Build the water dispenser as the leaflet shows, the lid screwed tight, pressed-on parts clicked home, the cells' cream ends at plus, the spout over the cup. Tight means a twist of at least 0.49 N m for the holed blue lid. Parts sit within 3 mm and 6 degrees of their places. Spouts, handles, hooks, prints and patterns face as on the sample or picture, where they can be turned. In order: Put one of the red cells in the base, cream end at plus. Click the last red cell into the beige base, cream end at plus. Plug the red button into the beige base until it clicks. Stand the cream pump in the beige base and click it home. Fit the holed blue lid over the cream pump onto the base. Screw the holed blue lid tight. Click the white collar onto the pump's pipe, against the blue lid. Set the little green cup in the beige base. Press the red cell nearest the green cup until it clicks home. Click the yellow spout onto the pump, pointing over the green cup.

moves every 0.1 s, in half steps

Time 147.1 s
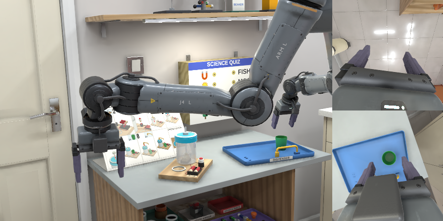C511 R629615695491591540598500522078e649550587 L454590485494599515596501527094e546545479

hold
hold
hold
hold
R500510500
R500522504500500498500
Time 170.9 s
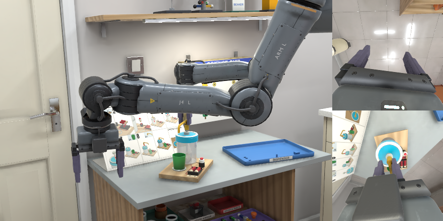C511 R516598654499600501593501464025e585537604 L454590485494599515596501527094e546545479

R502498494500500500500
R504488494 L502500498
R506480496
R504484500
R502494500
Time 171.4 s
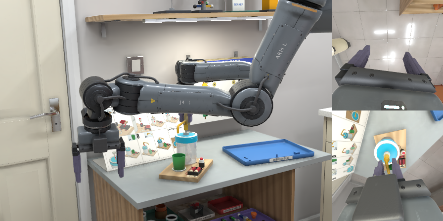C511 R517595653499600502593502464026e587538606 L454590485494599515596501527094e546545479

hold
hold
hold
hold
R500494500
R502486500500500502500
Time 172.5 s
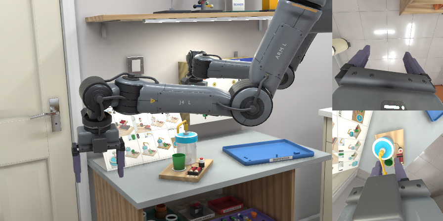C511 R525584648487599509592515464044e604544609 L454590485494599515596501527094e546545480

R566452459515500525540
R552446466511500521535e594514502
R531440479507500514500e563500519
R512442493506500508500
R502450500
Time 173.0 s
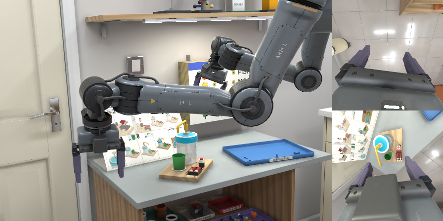C511 R536568641471594519588534467094e626547614 L454590485494599515596501527094e546545479

R498466502
R498480500
R500492500
R500498500
hold
hold
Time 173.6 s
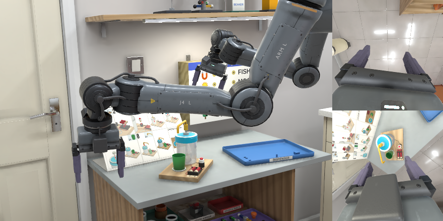C511 R536563641471594518588534467094e626544619 L454590485494599515596501527094e546545479

R490510508502500502460
R475522517502500504460
R455540528502500506460
R442556539502500504460
R440566539496500494462
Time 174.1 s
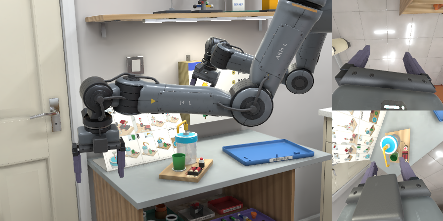C511 R527572647468593519587537468058e614548604 L454590485494599515596501527094e546545479

R444570535491500484500
R457560528487500477500
R471550519483500473500
R485540513483500471500
R492530508485500473500
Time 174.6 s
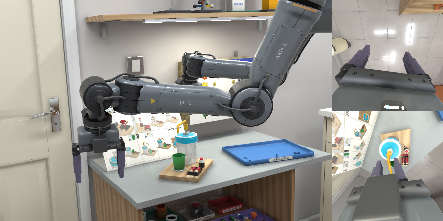C511 R517587654489599506593512464034e592541605 L454590485494599515596501527094e546545479

R498520504489502481500
R500514500492502490500
R500520500
R500526500
R500524500
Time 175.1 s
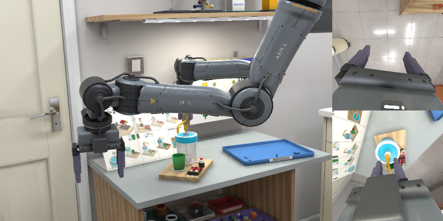C511 R517594654499600500593501463034e586537607 L454590485494599515596501527094e546545479

R500518500
R498510500
hold
hold
hold
R500502500500500500478
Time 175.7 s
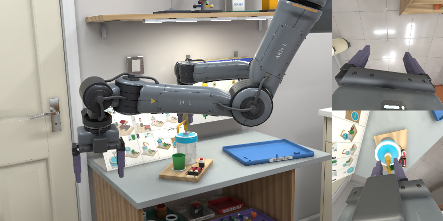C511 R516596654499600500593501463034e586537605 L454590485494599515596501527094e546545479

R500504502
R500504500
R500504500
hold
hold
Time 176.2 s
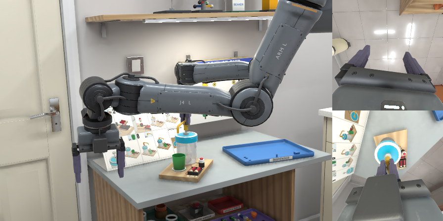C511 R516597654499600500593501463012e585537605 L454590485494599515596501527094e546545479

hold
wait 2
R502504500500498498500
R504508498
R504514498
R506518494
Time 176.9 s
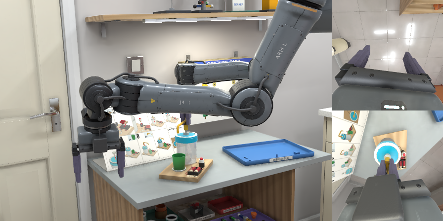C511 R517598654500600500593500464012e585537605 L454590485494599515596501527094e546545479

R508524492
R512532491
R512534491
hold
hold
R510524492
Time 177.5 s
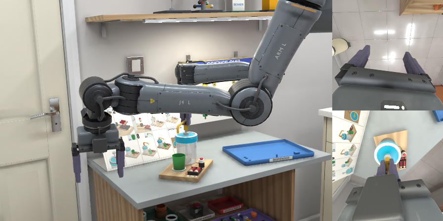C511 R517598654499600501593501464012e586537604 L454590485494599515596501527094e546545480

R506514496
R504506498
R502498498
R500494500
R500492502500500500528
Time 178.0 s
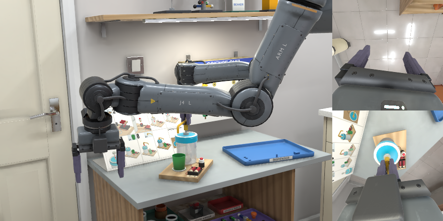C511 R517598654500600500593500464012e586537605 L454590485494599515596501527094e546545479

R500490502
R500492500
hold
hold
hold
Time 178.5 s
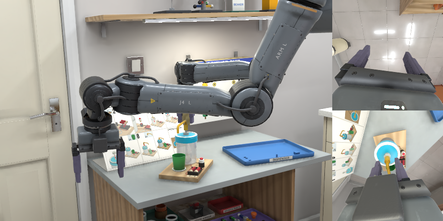C511 R517596654500600500593500464040e586537606 L454590485494599515596501527094e546545479

hold
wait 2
R500494500
R500486500
R502472500502500502500
R504460498504500506540
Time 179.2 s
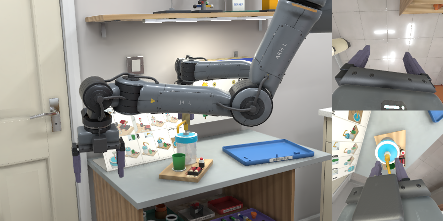C511 R517591654498600501593502464040e587537607 L454590485494599515596501527094e546545479

R510452494507500512540
R516444491511500517540
R525440483513500521540
R533440478515500525540
R545444472513500523540
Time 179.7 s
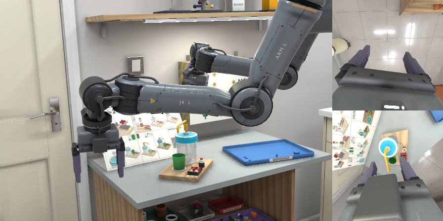C511 R524575650479597513591524466075e605544611 L454590485494599515596501527094e546545480

R552446468511500519526
R549452470507500512500
R543464472504500506500
R531476479e541490532
R519486489e523490523
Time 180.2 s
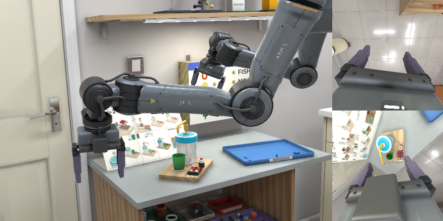C511 R535565642472594518589533467094e624545619 L454590485494599515596501527094e546545479

R508494496500500500500e510496510
Re502498502
hold
hold
R500500500
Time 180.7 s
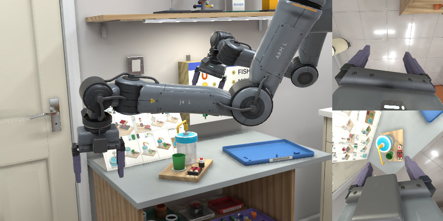C511 R536564642471594518589533467094e625544620 L454590485494599515596501527094e546544480

hold
hold
hold
hold
hold
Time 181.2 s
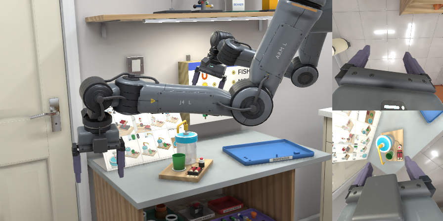C511 R536564642472594518589533467094e625544620 L454590485494599515596501527094e546545480

done
